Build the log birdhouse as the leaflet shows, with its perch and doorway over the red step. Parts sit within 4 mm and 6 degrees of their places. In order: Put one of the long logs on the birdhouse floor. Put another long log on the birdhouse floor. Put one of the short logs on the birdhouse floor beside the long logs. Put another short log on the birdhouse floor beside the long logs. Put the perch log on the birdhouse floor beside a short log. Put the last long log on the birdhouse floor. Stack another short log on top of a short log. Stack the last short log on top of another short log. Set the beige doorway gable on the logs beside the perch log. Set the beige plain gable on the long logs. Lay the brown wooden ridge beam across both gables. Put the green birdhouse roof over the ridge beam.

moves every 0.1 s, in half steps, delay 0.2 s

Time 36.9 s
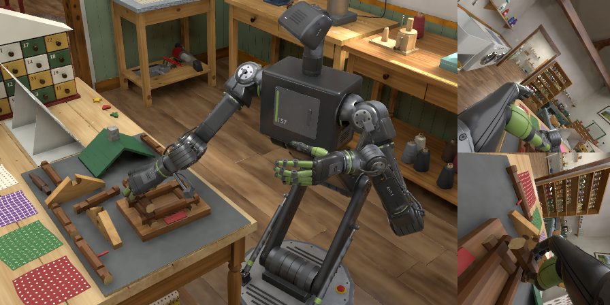C533 R434736557465578552417500445020t515528624i524562626m507563625r490543556l478542551e472731613 L539672514409497542542505591096t515512623i521394624m504394625r487393622l472396602e631740533

Re514504490
hold
hold
hold
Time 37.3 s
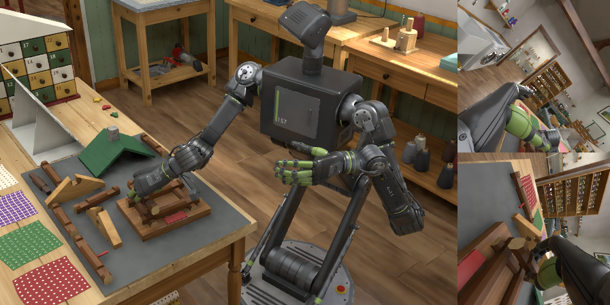C533 R436736556465578552417500445020t515528624i524562626m507563625r490543556l478542551e476733611 L538673514409497542542504591096t515512623i521394624m504394625r487393622l472396602e631740533

hold
hold
hold
R499498504
R497498506
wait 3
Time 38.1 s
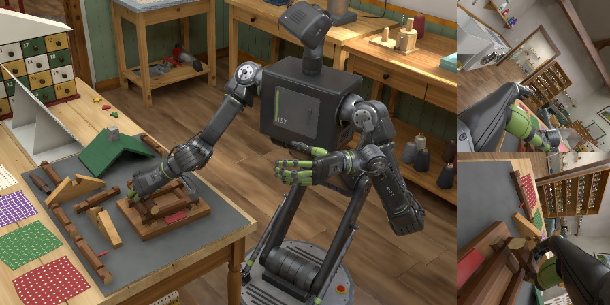C533 R436736556465578552417500445020t515528624i524562626m507563625r490543556l478542551e476733611 L538672514409497542542505591096t515512623i521394624m504394625r487393622l472396602e631740533

R497510504495502503500
R495522503493506505500
R497526504
R500526502
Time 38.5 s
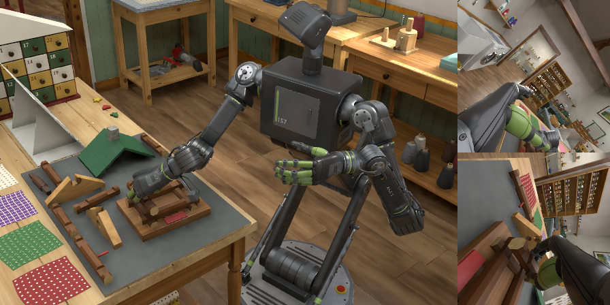C533 R435738556465578551415497447020t515528624i524562626m507563625r490543556l478542551e476735612 L538672514409497542542505591096t515512623i521394624m504394625r487393622l472396602e631740533

R500520502
R500512502
R501508504
R501506504
